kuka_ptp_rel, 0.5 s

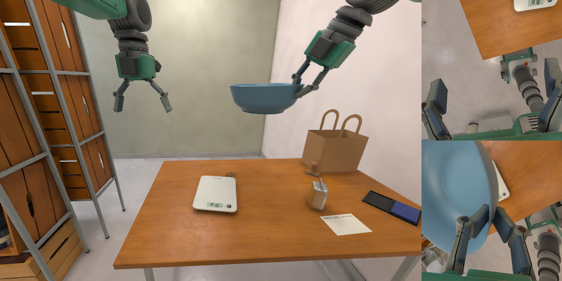R joints 151 25 43 74 -32 -68 79, 589 -211 435, 37 31 -88, -68 -55 -48, 3. L joints 153 -4 10 64 -1 -88 10, 549 199 387, 0 0 -100, 0 -100 0, 116. Torso joints 224. Base. Head 2 21. Camera 136 4 467, 93 4 -36, 4 -100 0

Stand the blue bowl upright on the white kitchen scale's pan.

R: PTP_REL {A1 0.22, A2 -0.07, A3 0.02, A4 0.22, A5 -0.01, A6 0.05, A7 0.20}
R: GRIP(0.4)
L: PTP_REL {A1 0.31, A2 0.16, A3 -0.02, A4 0.45, A5 -0.02, A6 0.19, A7 -0.08}
SET_base({forward 99.4, left -109.5, turn_left 7.82})
